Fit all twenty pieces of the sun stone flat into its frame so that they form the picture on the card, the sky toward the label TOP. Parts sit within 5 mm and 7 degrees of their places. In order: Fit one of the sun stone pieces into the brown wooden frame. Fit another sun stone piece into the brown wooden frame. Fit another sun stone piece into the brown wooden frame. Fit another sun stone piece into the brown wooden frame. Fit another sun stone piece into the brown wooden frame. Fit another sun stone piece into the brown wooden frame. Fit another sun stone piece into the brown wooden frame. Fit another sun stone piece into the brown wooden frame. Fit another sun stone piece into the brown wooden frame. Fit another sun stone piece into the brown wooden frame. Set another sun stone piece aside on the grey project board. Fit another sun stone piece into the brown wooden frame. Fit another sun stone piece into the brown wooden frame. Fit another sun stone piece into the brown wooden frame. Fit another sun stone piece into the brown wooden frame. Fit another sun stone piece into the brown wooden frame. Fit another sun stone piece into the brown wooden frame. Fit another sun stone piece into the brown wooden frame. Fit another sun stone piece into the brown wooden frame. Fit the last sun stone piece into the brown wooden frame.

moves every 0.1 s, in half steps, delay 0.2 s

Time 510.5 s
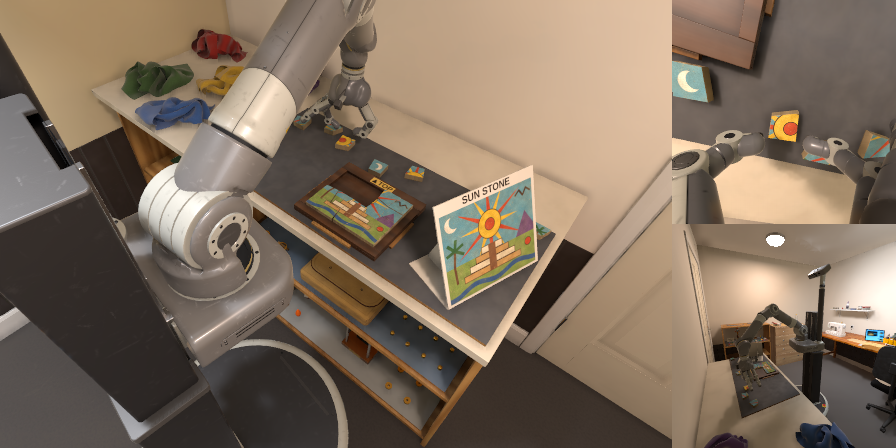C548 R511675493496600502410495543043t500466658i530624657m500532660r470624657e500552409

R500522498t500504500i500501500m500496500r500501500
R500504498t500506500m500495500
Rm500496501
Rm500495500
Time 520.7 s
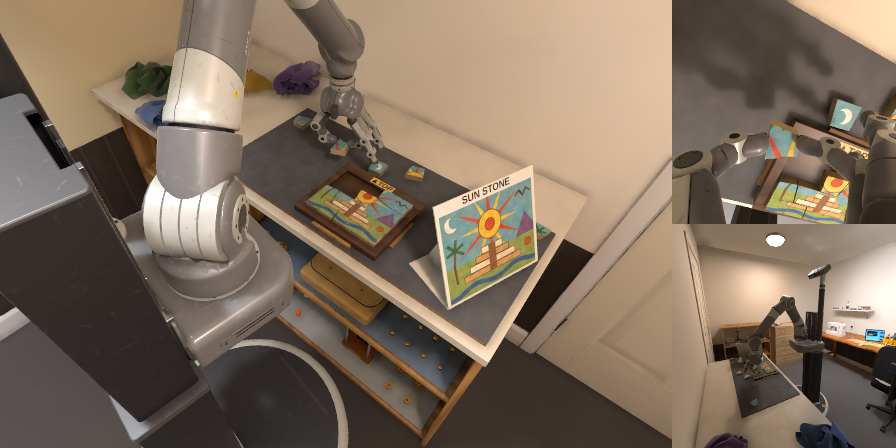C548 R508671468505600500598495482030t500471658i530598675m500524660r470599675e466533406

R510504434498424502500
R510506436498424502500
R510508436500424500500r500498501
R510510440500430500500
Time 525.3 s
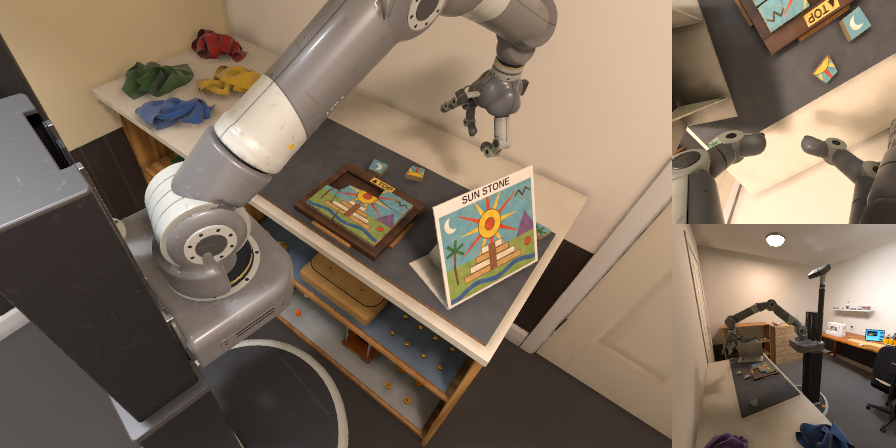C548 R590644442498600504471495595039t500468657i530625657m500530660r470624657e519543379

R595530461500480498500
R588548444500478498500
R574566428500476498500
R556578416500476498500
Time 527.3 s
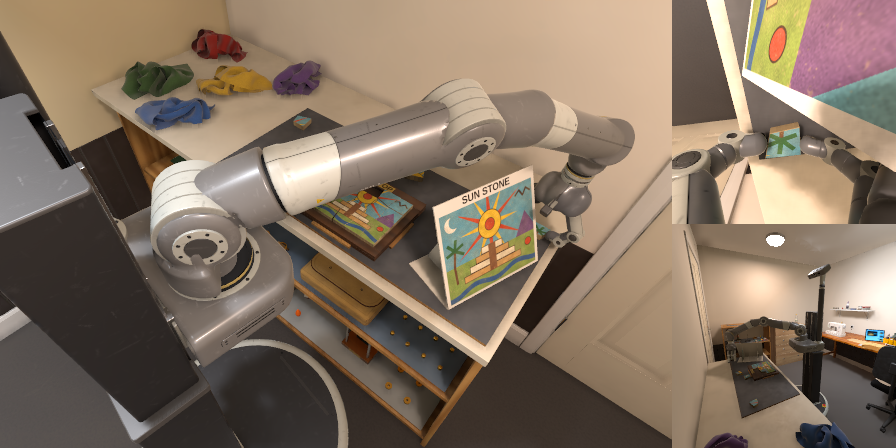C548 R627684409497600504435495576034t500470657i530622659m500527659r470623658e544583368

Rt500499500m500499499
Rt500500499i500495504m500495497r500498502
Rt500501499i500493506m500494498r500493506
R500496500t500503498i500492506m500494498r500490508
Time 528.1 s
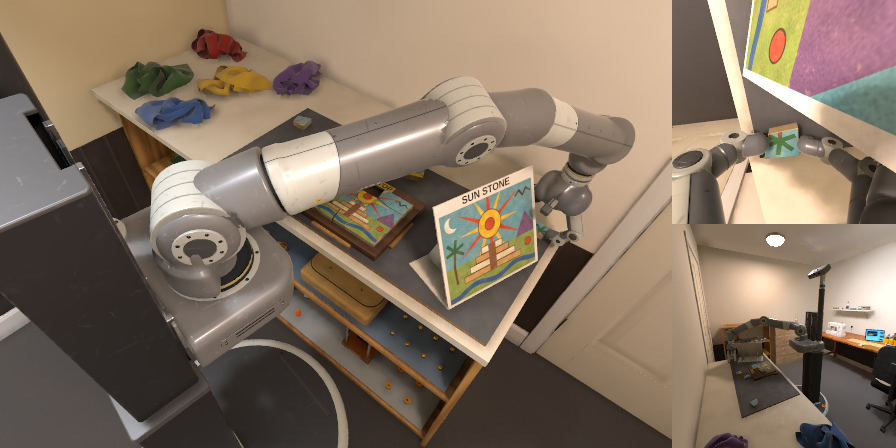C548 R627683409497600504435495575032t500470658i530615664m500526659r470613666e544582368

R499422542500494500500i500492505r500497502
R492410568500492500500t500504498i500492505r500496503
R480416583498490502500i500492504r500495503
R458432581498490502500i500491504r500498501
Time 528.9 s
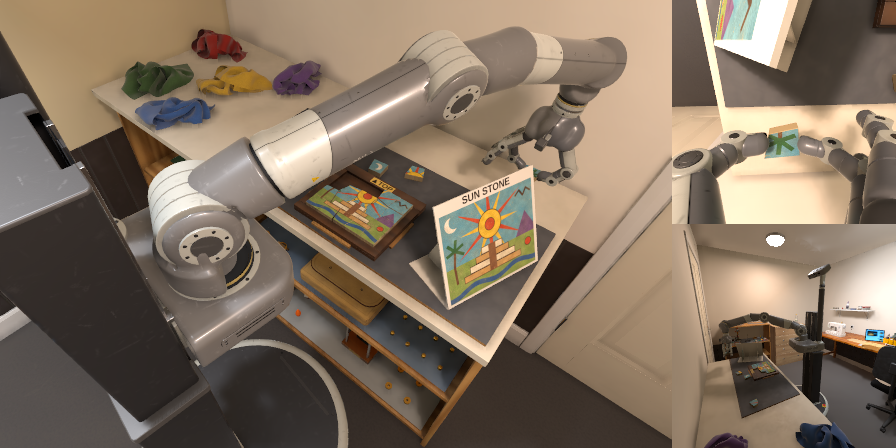C548 R616656432497600503427495568032t500471658i530596675m500526660r470606672e537571378

R399510523m500494498r500496502
R387516519500496502500r500495502
R380520515
R378522513r500496502
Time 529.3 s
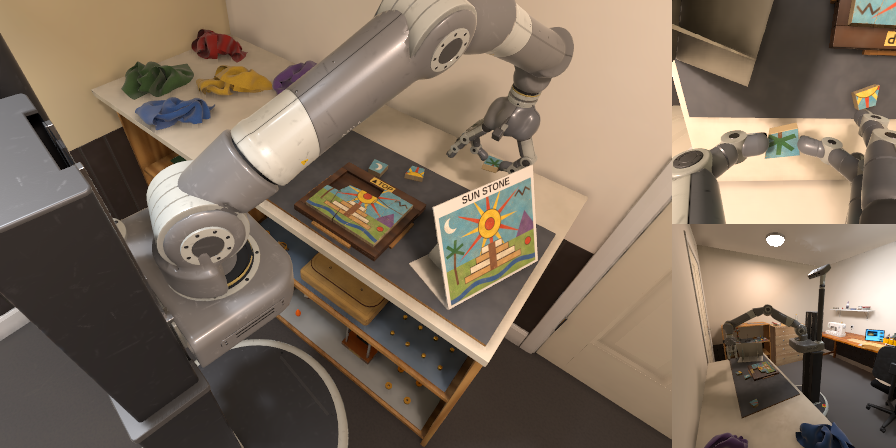C548 R595657438497600503425496566032t500471658i530595677m500526660r470601674e528553378

R376522510500498502500r500496502
R378522507
R378522507
R378520507500502502500
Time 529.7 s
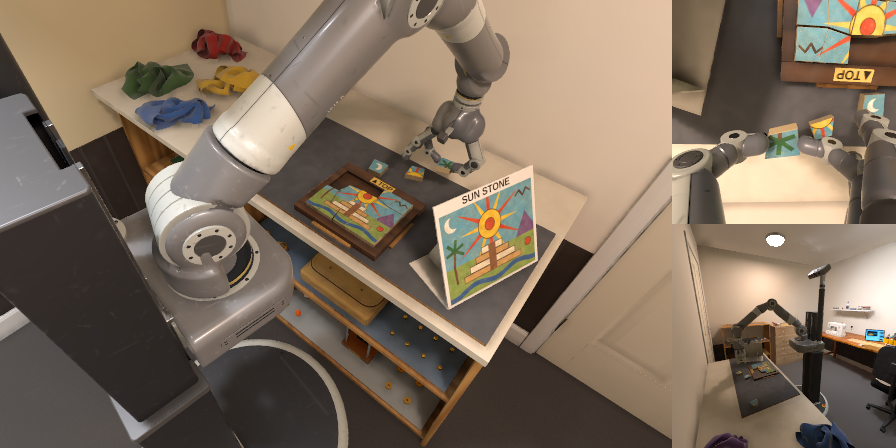C548 R564663442497600503424496564031t500471658i530595677m500526660r470595676e514537377

R378520505500504502500
R378520501500506500500
R378520501500508500500
R378520501500510502500
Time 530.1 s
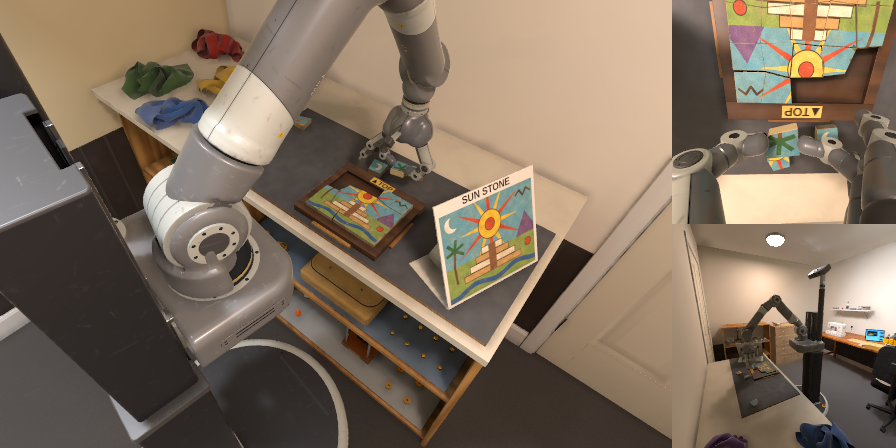C548 R536668443497600503426496567031t500471658i530595677m500525660r470595677e503530379

R386522499500510502500
R398524497500510502500
R422524498500508502500
R450522499500504500500
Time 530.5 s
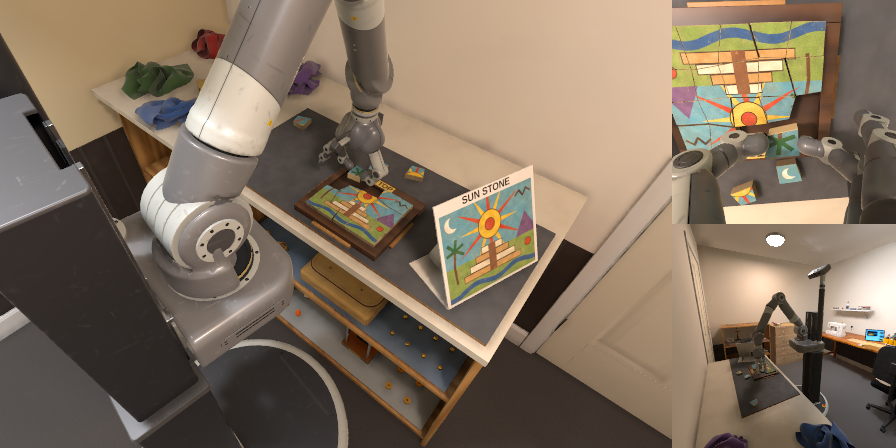C548 R511673443497600504431495573031t500471658i530595677m500525660r470595677e493526383

R476514499500502500500
hold
R500500500
hold
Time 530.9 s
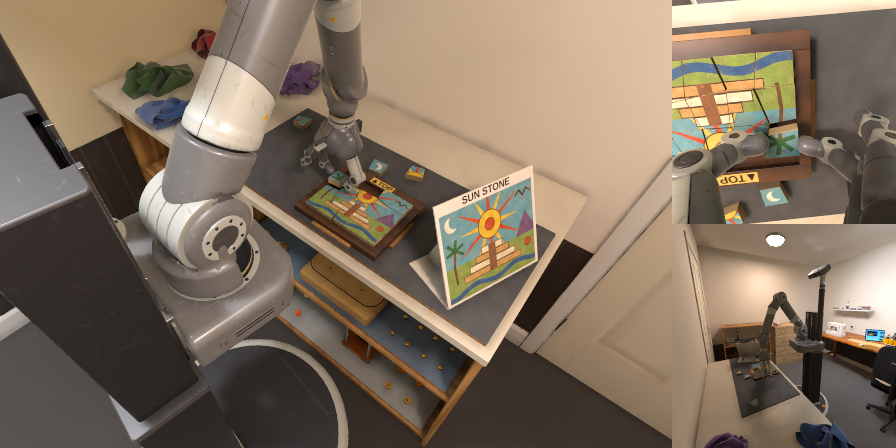C548 R504676443497600504433495574031t500471658i530595677m500525660r470595677e491526386

R500500500
R498500500500502500500
hold
R498508502500502500500
R500520502
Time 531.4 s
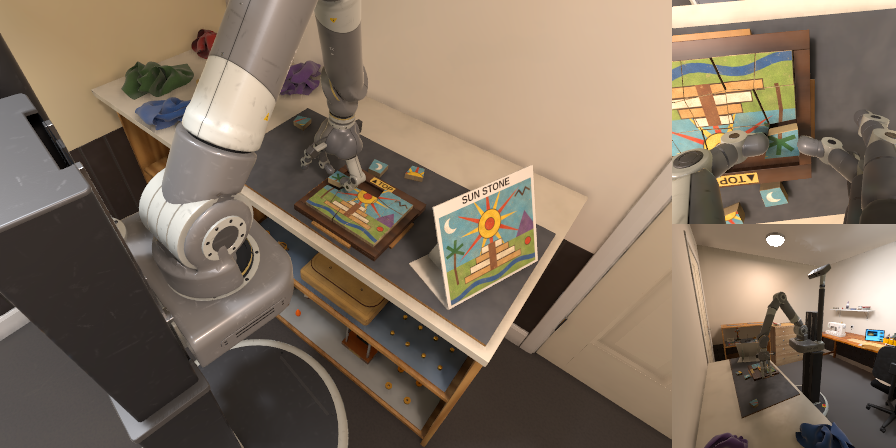C548 R504676443497600504434495575031t500471658i530595677m500525660r470595677e491526386

R500522500
R500516498
R498508496t500502499m500497499
R498504496t500499500m500501500
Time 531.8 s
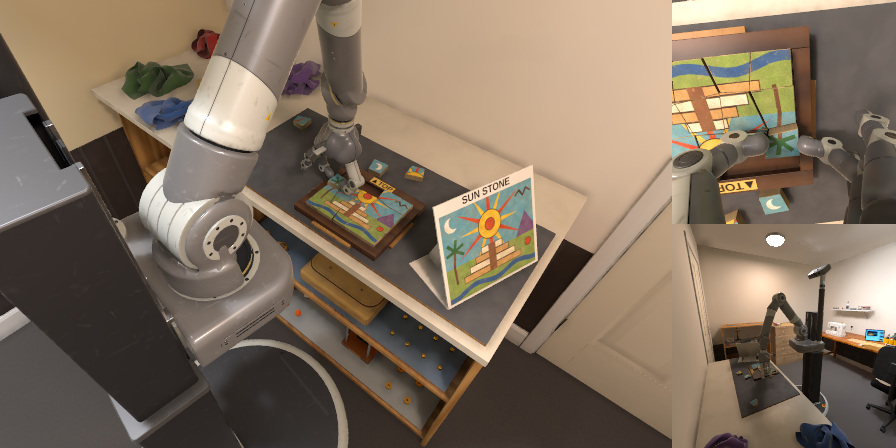C548 R503680444497600504434495575031t500471658i530595677m500525660r470595677e492528388

R498500498t500498500m500502500
R498498500502500502500t500496500m500503500
R500500500t500497500i500502499m500503500r500502499
R502500500500500500500i500516491r500516491
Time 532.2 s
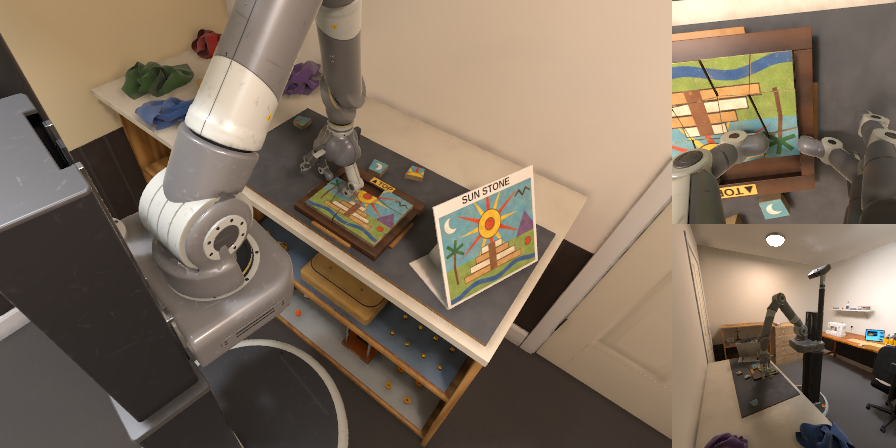C548 R503681443497600504434495575032t500470658i530595677m500526660r470595677e492528389

R500500500i500517491r500517491
Ri500516490m500501500r500516490
Ri500514490r500514490
R500494500i500510492r500511492
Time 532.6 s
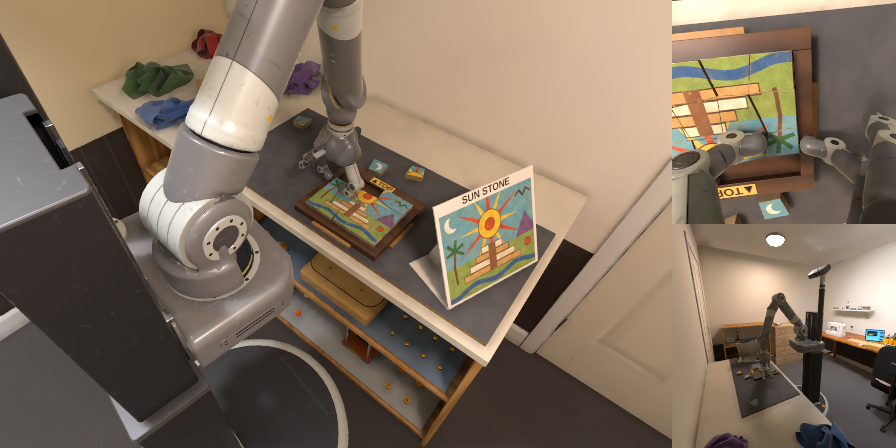C548 R503681443497600504434495575038t500468658i530607670m500529660r470606671e492528388

R500486500m500501500
R518470505500510500500i500505496r500504496
R544448513498526500500i500504497r500502498
R573448524498542500500r500503497
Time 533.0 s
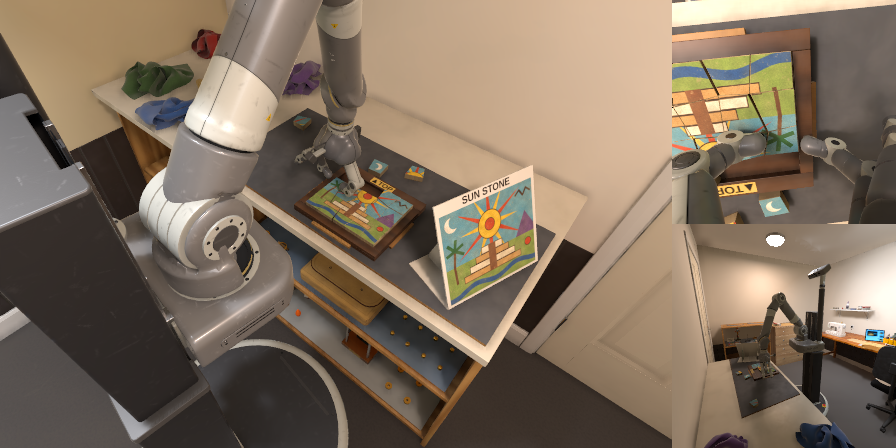C548 R503679443497600504434495575039t500467658i530620661m500530660r470621660e492528387

R595466533500554500500i500501499r500503497
R609484537500560500500
R613494535500562500500r500503497
R611498535500562500500i500502498r500503497
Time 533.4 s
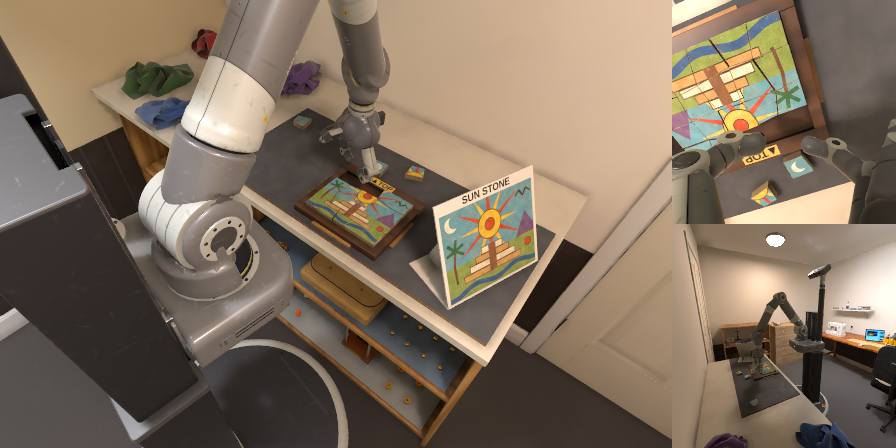C548 R518670448498600505460495591039t500467658i530624658m500530660r470620661e493526385

R609502535500562500500i500503497r500506495
R605510535500558498500
R593514531502552498500r500505496
R569518524502538498500i500504496r500503497
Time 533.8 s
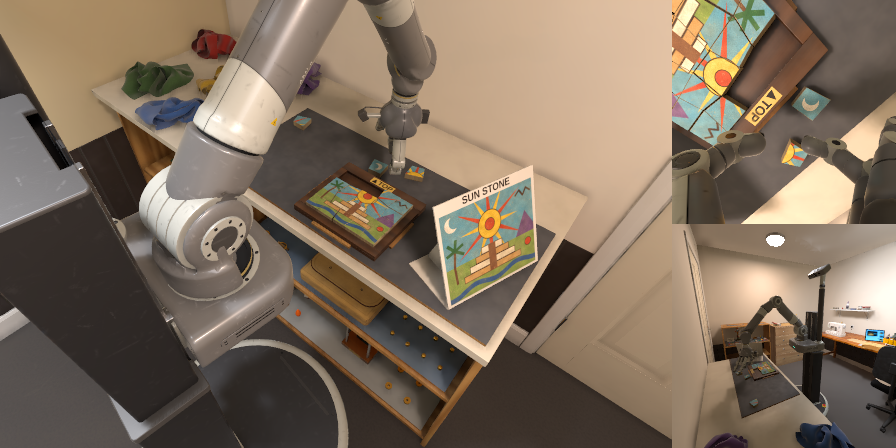C548 R543669455499600504507496600040t500467658i530622659m500530660r470619662e500535392

R544522513500524498500
R520518509500512498500
hold
hold
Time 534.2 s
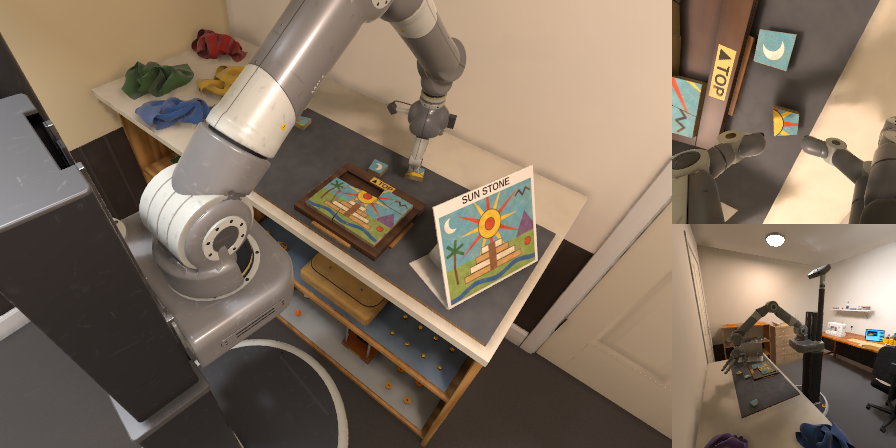C548 R559673460501600504538496593040t500467658i530622659m500530660r470624658e506545398

hold
R500506500
R500538498
R500566498t500501500i500503498
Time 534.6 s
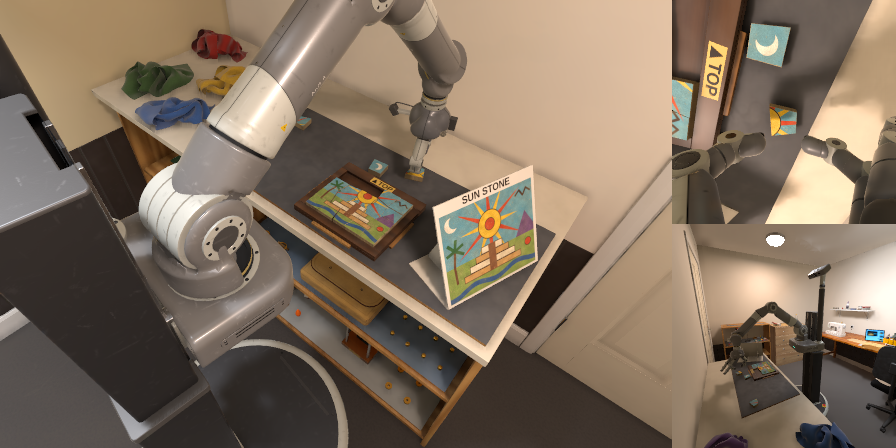C548 R560674461502600504539495592040t500467658i530622659m500530660r470624657e506546399

R500554500t500503500i500501499m500497499r500498502
R500522500t500504500i500502498m500497500r500501500
Rt500505500m500495500
Rm500496500
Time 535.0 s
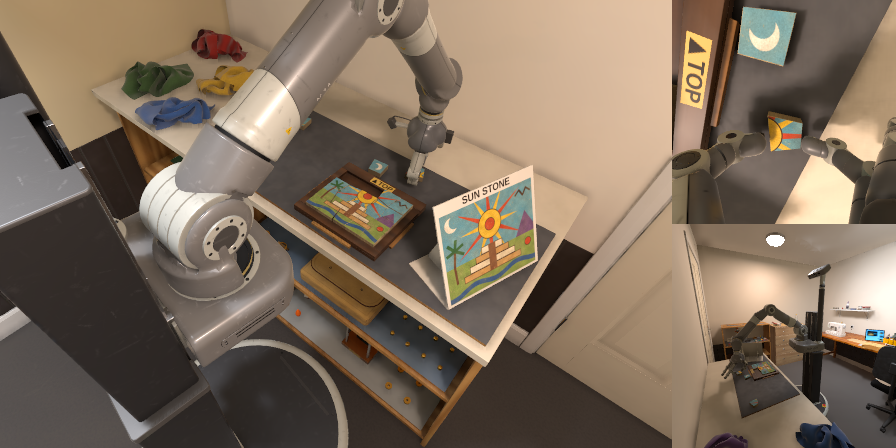C548 R560684461501600504539496592038t500468658i530623658m500530660r470624657e509551401

R500500500t500503500m500501500
Rt500499500m500498500
Rt500501499i500496504m500495498r500498502
Ri500493506m500493498r500493506
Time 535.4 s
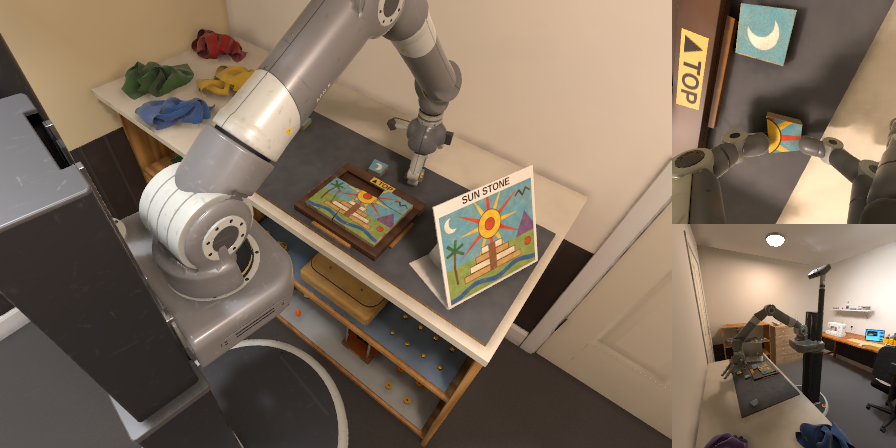C548 R560685460502600504539495592032t500471658i530624657m500527660r470624657e509551401

R500494500t500502499i500493506m500494498r500490508
R500486500t500504499i500492506m500494498r500491507
R500474500i500492506m500494498r500492506
R494464496502502500500i500492506r500492505
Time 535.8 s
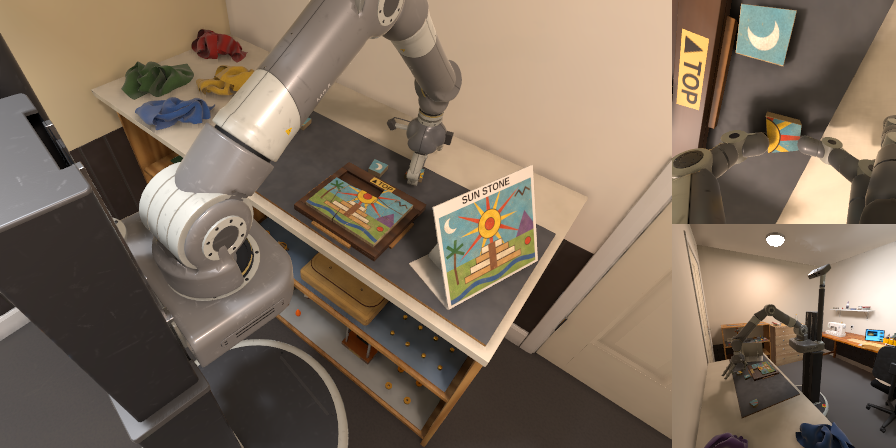C548 R560684461502600504539495592032t500470658i530618663m500526660r470617664e508551401

R467452477500510500500t500504498i500492505r500492505
R437448454500518500500i500492505r500493505
R414464440500522500500i500493504r500492505
R404488429498526500500i500493504r500495503
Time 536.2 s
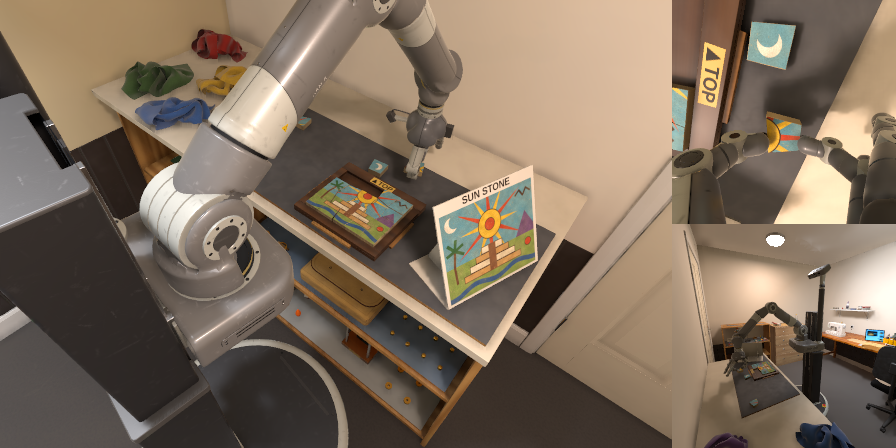C548 R557677458502600505542495591032t500471658i530610669m500526660r470608670e505544398

R408504433498526502500i500494503r500500499
R420510444500522502500i500495502r500500499
R447518460498514500500i500496502r500498501
R473522479498506502500i500496502r500494503
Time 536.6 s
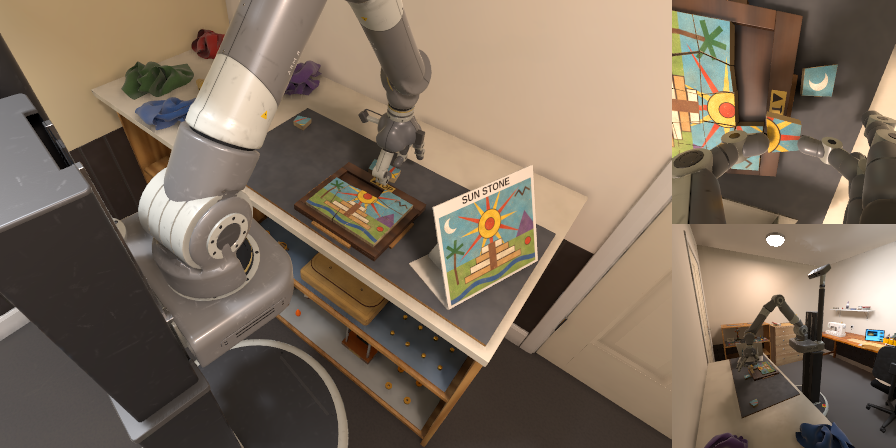C548 R535673443503600505560494580032t500471658i530600674m500526660r470602673e490528390

R488516494498502502500
hold
Ri500498501r500497501
hold
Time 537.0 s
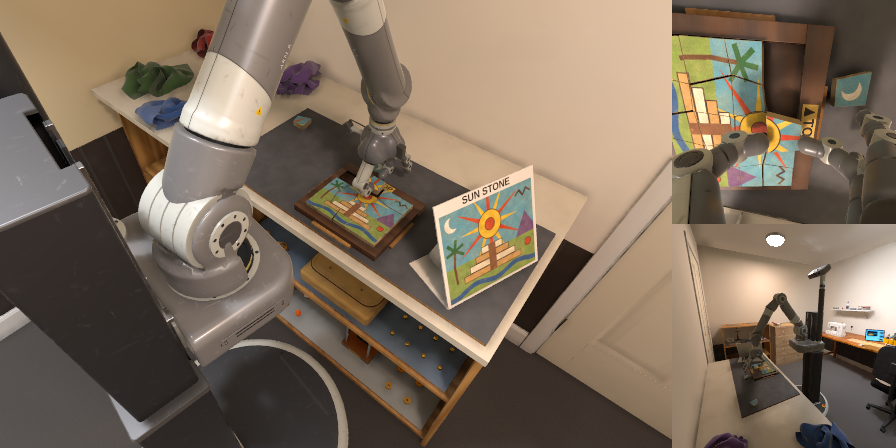C548 R529676439503600504564495577032t500471658i530596676m500526660r470598675e489528391

R500502500
R500508500
R500512500
R502512500
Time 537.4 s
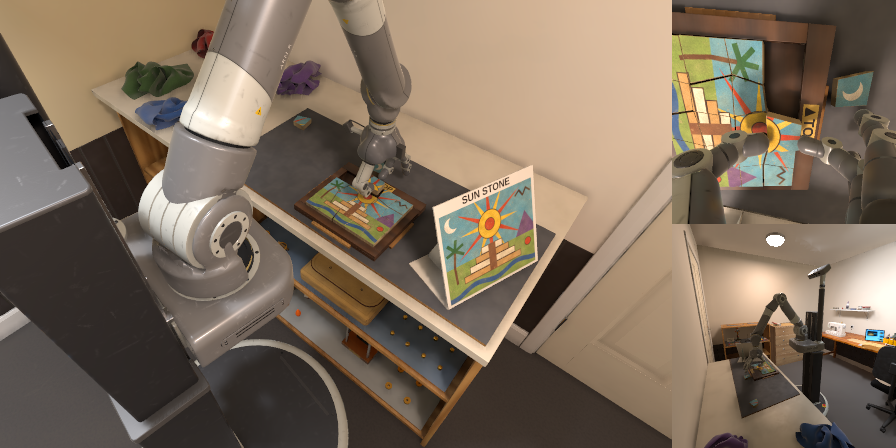C548 R529676439503600504564495577032t500471658i530595677m500526660r470595676e489528391

R502510498
R500510498
R500512498t500503498m500495498
R502508498t500501499m500498499
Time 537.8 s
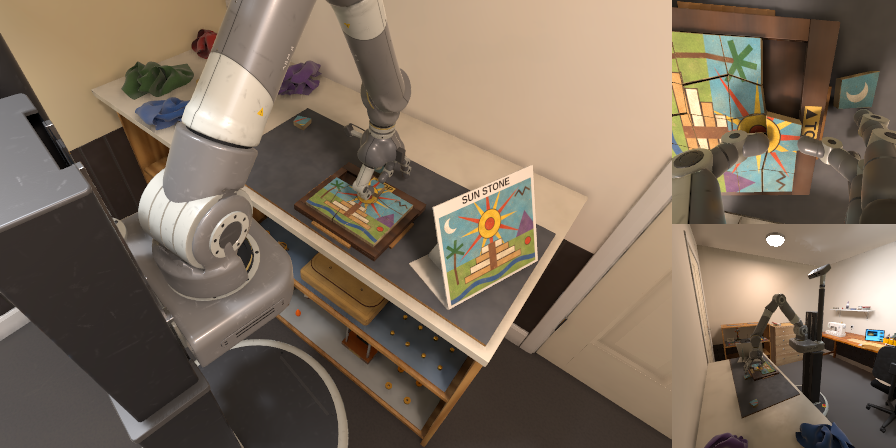C548 R529679439503600504564495577032t500471658i530595677m500526660r470595676e490530392

R502502498502500500500t500499500m500501500
Rt500498500m500502500
Rt500497500m500503500
Ri500510495m500503500r500510495
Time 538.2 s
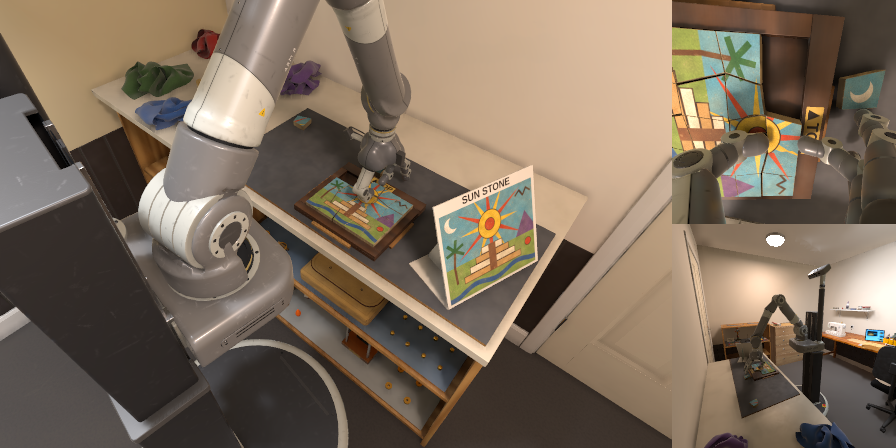C548 R529681438503600504564495577032t500471658i530595677m500526660r470595676e491530392

Ri500517491r500517491
Ri500516491r500516491
Ri500513492r500514491
R500498500i500509493r500512491
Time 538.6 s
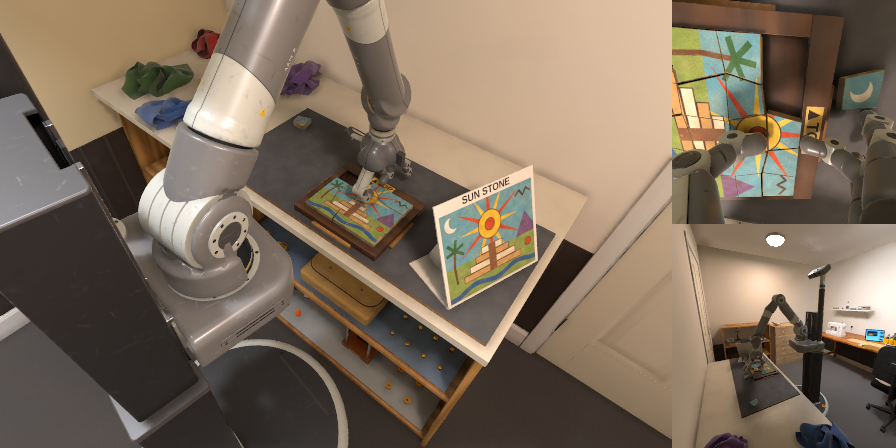C548 R529681438503600504564495577037t500468658i530603673m500529660r470603672e491530392

R500492500i500509493r500510492
R498482504498502500500t500498500i500509492m500503500r500508494
R479462529498514500500i500507494r500505496
R458448559500526500500m500502500
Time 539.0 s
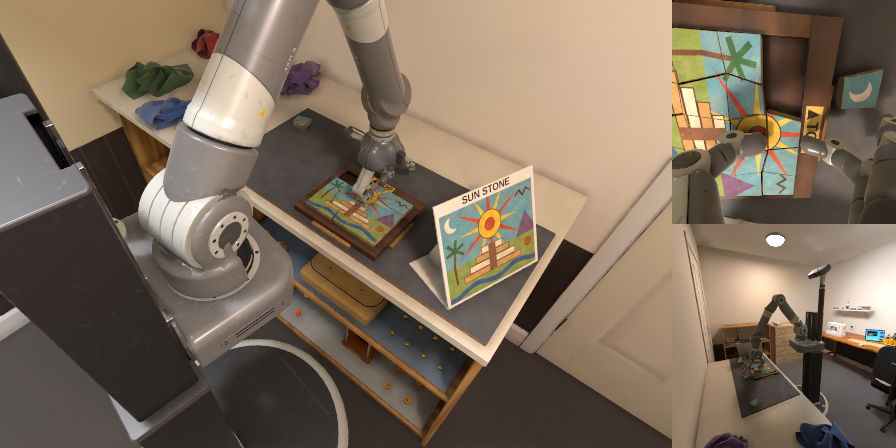C548 R529679438503600504564495577038t500468658i530619662m500529660r470620661e490529392

R440456584500538500500r500501499
R431472600500546500500i500501499
R427486606498550500500
R425492606500550500500r500502498
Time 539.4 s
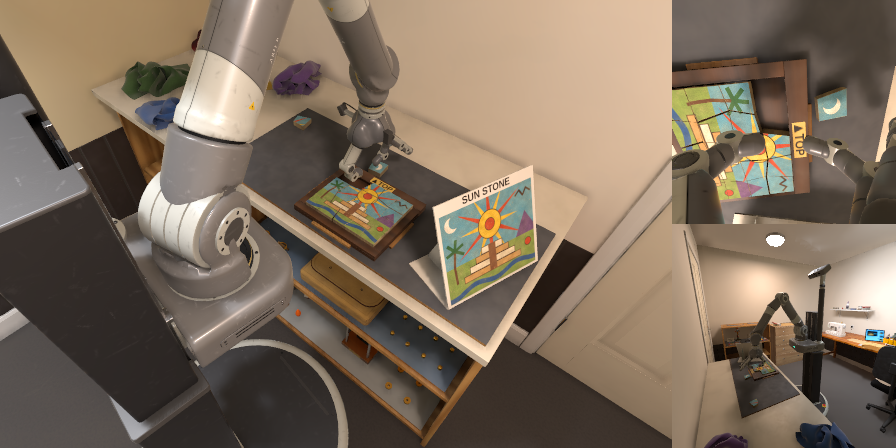C548 R521671450504600504577495563042t500466658i530624657m500532660r470624657e481528395

R425494606500550500500
R427496606500550500500
R427500608502548498500
R425504606502548498500
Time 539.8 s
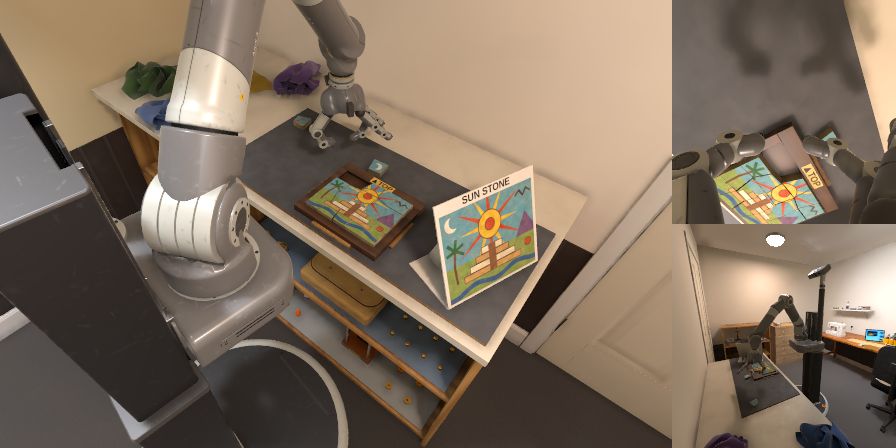C548 R505668474504600501596496528042t500466658i530624657m500532660r470622659e467534408

R425506604502550500500
R427508604502548500500
R433514596502544500500
R442518584502538500500
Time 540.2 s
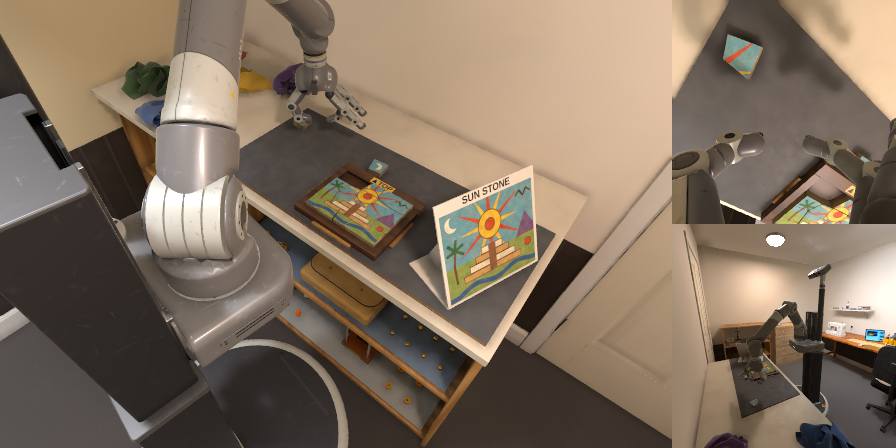C548 R487669501505600499599495485042t500466658i530624657m500532660r470622659e453552423

R460520559502526500500
R481518533502514500500
R492510514502506502500
hold
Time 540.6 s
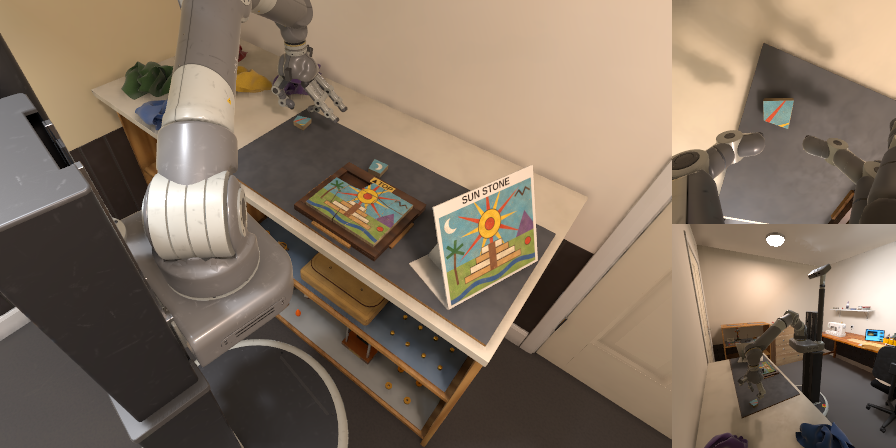C548 R476673517505600497592494460042t500466658i530624657m500532660r470622659e449567431

hold
R502500498
R502506500
R502538500
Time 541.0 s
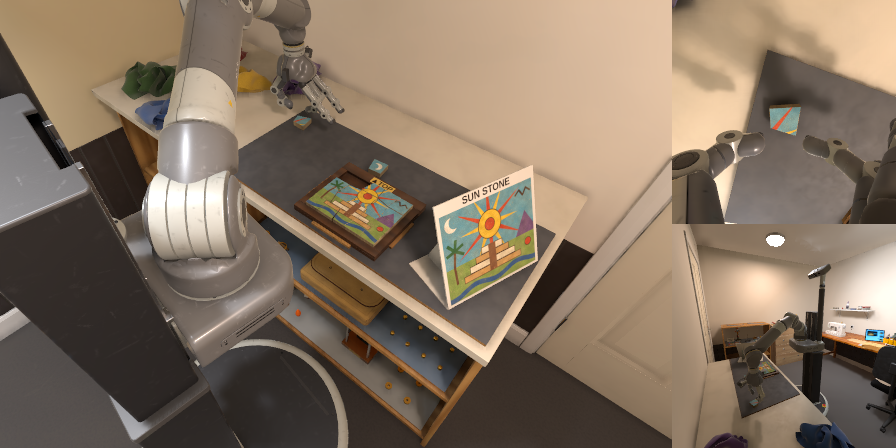C548 R475674518504600498591495459042t500466658i530624657m500532660r470622659e449568431

R502566498t500501500m500499500
R502554498t500503500i500498502m500496499r500502498
R502520500t500504500i500501500m500496500r500503497
R500502498t500505500m500495500
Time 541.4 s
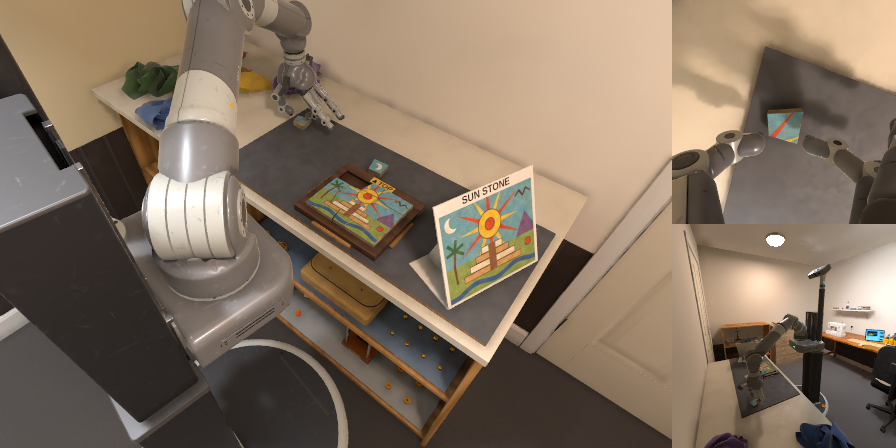C548 R475682518504600498591495459042t500466658i530624657m500532660r470622659e449572433

Rt500504500m500495500
Rt500501500m500499500
Rt500500499i500499500m500496498r500502498
Rt500502498i500496503m500493497r500499501
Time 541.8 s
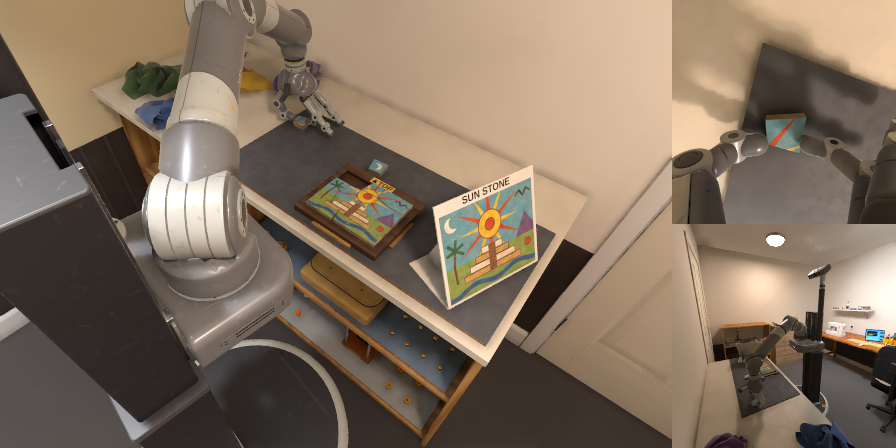C548 R475685518504600498591495459035t500470658i530625657m500528661r470621660e450573433

Ri500492507r500494505
R500494500t500504499i500492506r500492506
R500486500i500494505r500491507
R502474500i500495504r500493505
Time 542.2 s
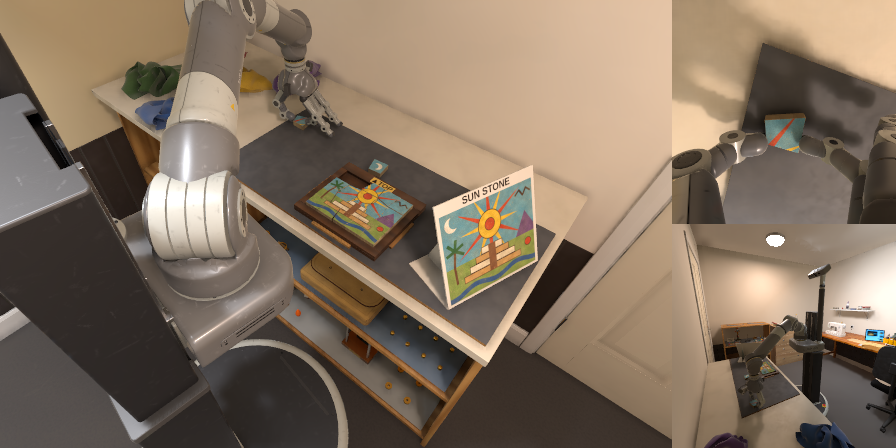C548 R475685518504600498591495459035t500469658i530617664m500527660r470619662e450573433

R504464494500496498500i500493504r500494504
R521454467500482500500i500496503r500497502
R540450435500466500500t500504498r500496502
R554460416500456500500r500496502
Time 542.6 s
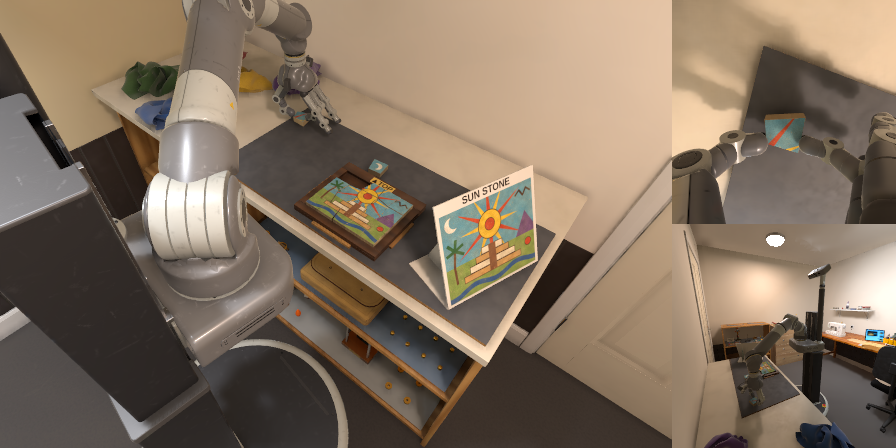C548 R476680518505600498591495460035t500469658i530610669m500527660r470609669e449569432

R559478408500452500500
R561490406498450500500r500495503
R561492404498448500500r500495503
R561494404498448500500
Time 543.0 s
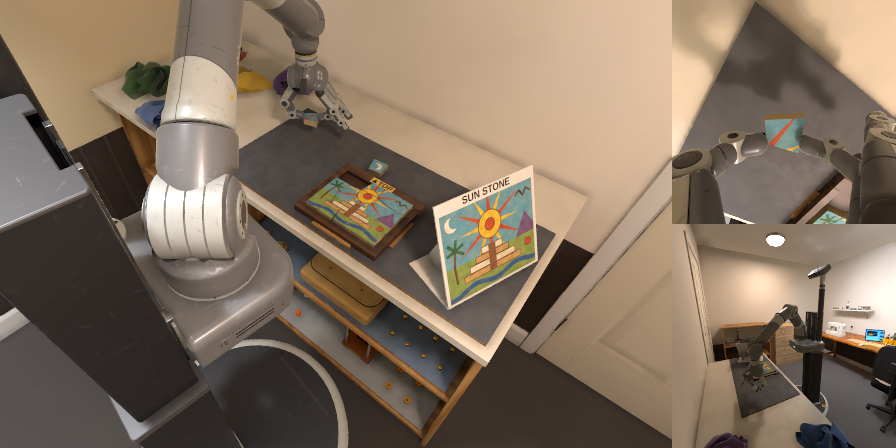C548 R487672501505600501599495490035t500469658i530607671m500527660r470605672e454549422

R561498404498450500500
R561500406498450500500
R561502406498450500500
R563506404498450500500
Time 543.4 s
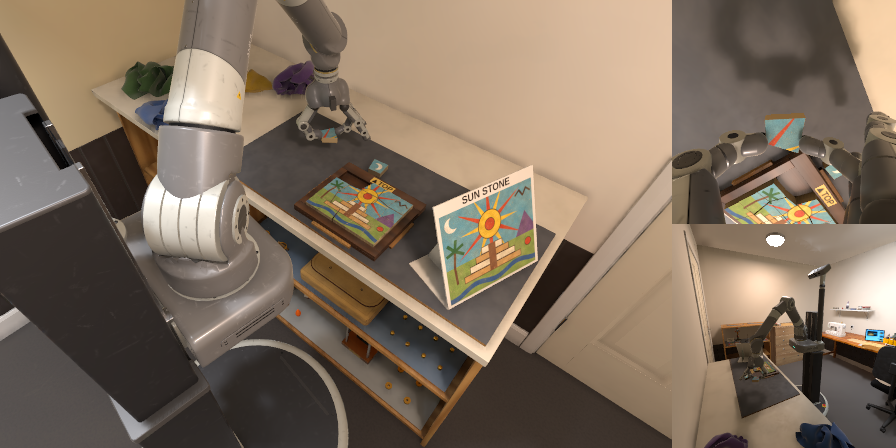C548 R500671479505600502595495531035t500469658i530607671m500527660r470600675e465536410

R561508406498450500500
R554512414498454500500
R548516425498460500500
R533520449498474502500
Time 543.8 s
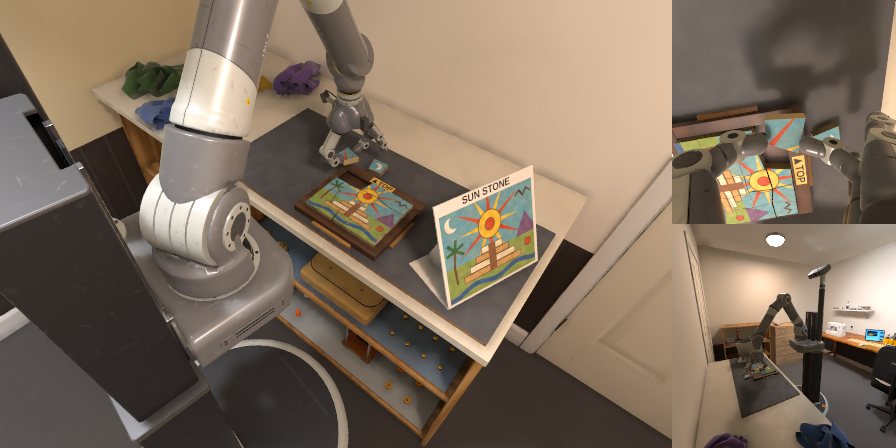C548 R515672455504600504572494569035t500469658i530607671m500527660r470600675e480528396

R519518473500486502500
R508512488
hold
hold
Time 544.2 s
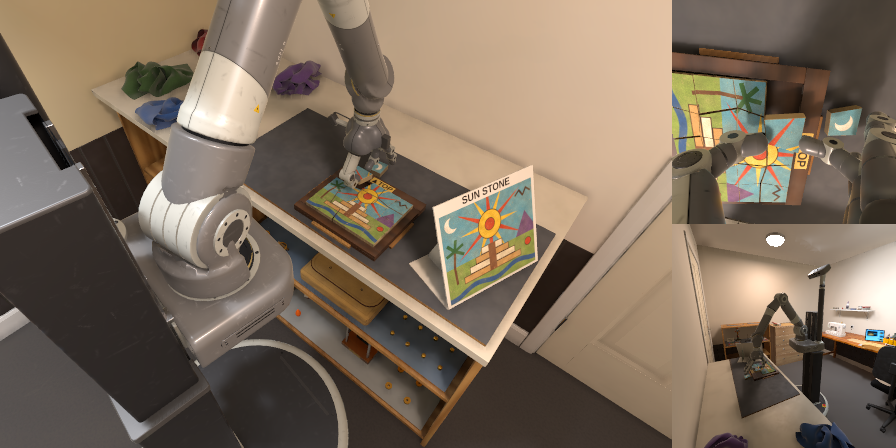C548 R521676445503600504559495581035t500469658i530607671m500527660r470600675e485528393

hold
R500500500500498498500
R502502500
R502512500
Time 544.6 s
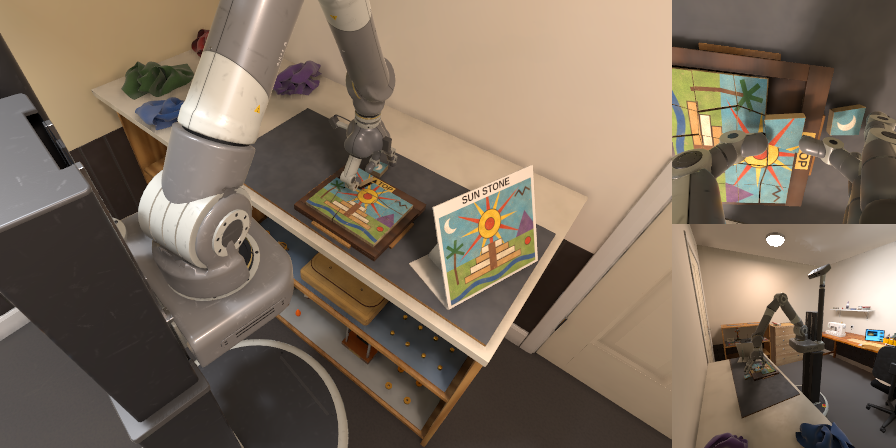C548 R521676445503600504559495581035t500469658i530607671m500527660r470600675e486528393

R502522498
R500520498
R500512498t500503499m500495499
R502504496t500501500m500498500
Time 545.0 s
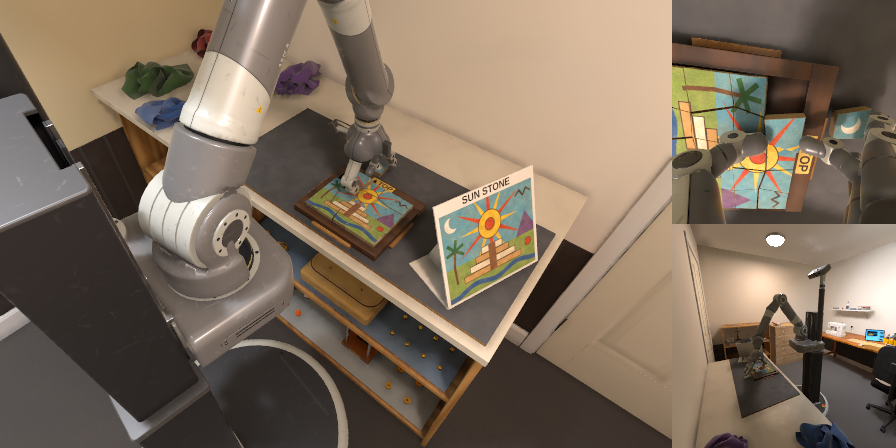C548 R521680445503600504558495581035t500469658i530607671m500527660r470600675e486530394

R504502496t500499500m500501500
Rt500497500m500502500
R500500500m500503499
Rt500497500
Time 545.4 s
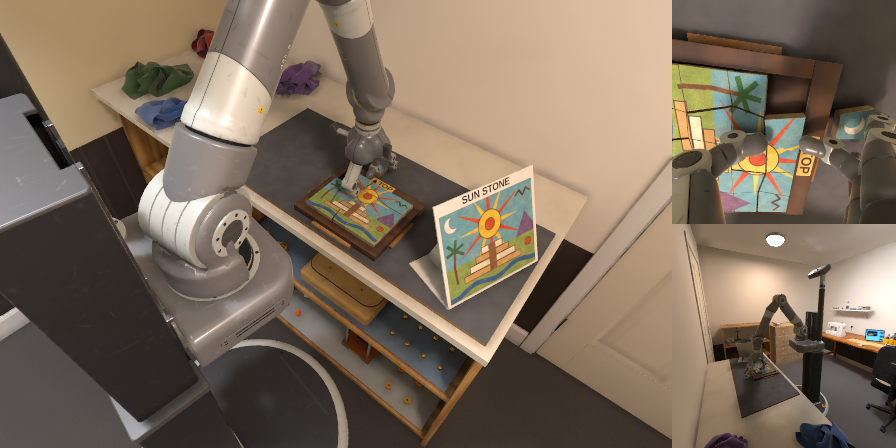C548 R522681444503600504558495581035t500469658i530607671m500528661r470600675e487530395

Rm500502500
Rt500498500
hold
R500498500
R500492500
R502482502500504500500t500501500i500506496r500508495
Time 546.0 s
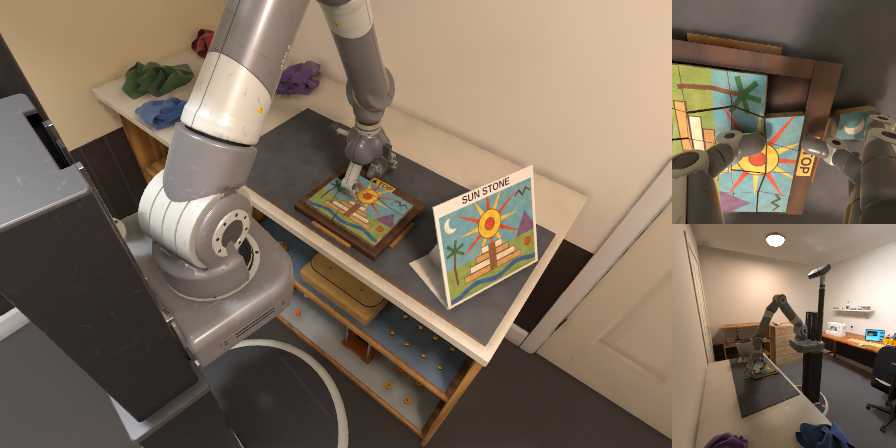C548 R522681444503600504558495581041t500466658i530607671m500531660r470600675e487530395

R506462510500522500500i500507495r500514491
R511448520500544500500i500513490r500515490
R513460530500562502500r500515489
R517480538500576502500i500509493r500512491
